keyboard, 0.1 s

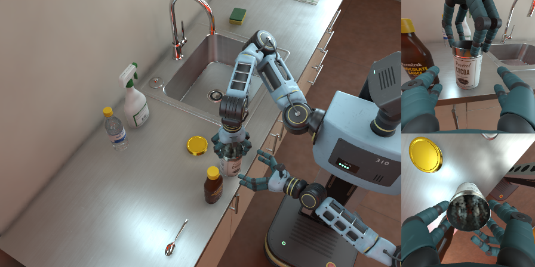R 60 1013 658, 1 100 0, 99 -1 11, 63, tips 19 -38 127, 19 41 131, -19 40 131, -19 -38 130. L 129 1055 609, -78 19 59, 60 0 80, 101, tips 19 59 131, 19 -58 131, -19 -58 131, -19 58 131. Camera 1138, -4 81 58, 100 4 0

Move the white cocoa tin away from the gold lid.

R> a10 r5 w1 x15 L> x1
